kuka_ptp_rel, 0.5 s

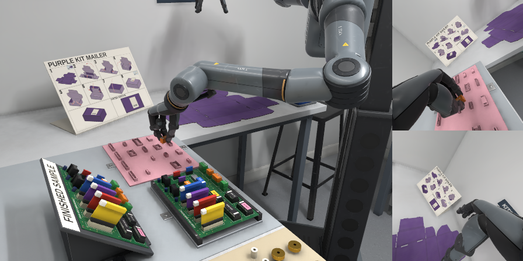R joints 49 74 -17 116 -110 93 -136, 507 -196 1239, 0 0 -100, 100 0 0, 96, tips 17 -13 122, 29 106 123, 6 107 125, -18 107 121. L joints -12 59 0 111 72 -49 -21, 494 394 928, 7 -4 -100, -86 51 -8, 8, tips 17 -35 124, 25 -60 124, 6 -59 124, -14 -42 56. Torso joints 754. Base. Camera 159 1225 1342, 26 -88 -41, -96 -28 0

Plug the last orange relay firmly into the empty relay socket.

R: PTP_REL {A1 -0.06, A2 0.01, A3 0.01, A4 0.11, A5 -0.03, A6 -0.01, A7 0.08}
L: PTP_REL {A1 8.75, A2 3.65, A3 2.16, A4 -18.76, A5 27.91, A6 -30.48, A7 -52.44}
L: GRIP(0.0)
